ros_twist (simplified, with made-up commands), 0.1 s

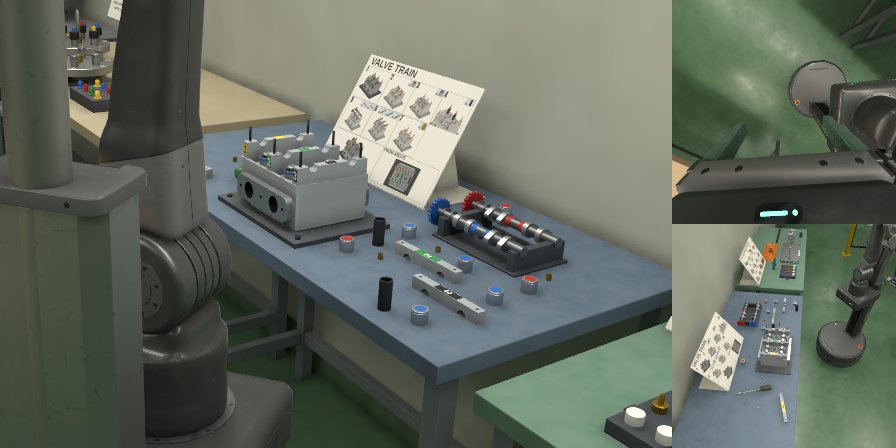R 167 312 318, 0 0 -100, 0 -100 0, 110. Base. Camera -801 -417 695, 90 23 -36, 27 -96 5

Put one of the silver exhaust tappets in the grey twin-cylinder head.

twist: {linear: {x: -0.005, y: -0.001, z: -0.003}, angular: {x: 0.00, y: 0.00, z: 0.00}}
gripper: {position: 0.110}
cmd_vel: {linear: {x: 0.000, y: 0.000}, angular: {z: 0.00}}
